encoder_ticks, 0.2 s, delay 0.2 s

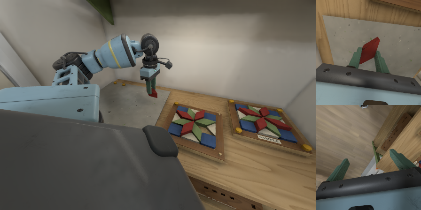R joints 158 35 -86 108 -56 102 -102, 411 -132 1062, 0 0 -100, 0 100 0, 110. L joints 116 104 -66 115 -82 103 -34, 332 546 913, 1 1 -100, -73 -68 -1, 35. Torso joints 291. Base. Head 68 39. Camera 181 80 1203, 29 72 -63, 93 -37 0
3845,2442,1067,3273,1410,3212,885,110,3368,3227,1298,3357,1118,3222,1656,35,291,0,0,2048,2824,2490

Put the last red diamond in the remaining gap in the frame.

3845,2442,1068,3273,1410,3212,885,110,3346,3077,1347,3430,1133,3244,1887,0,291,0,0,2048,2822,2490
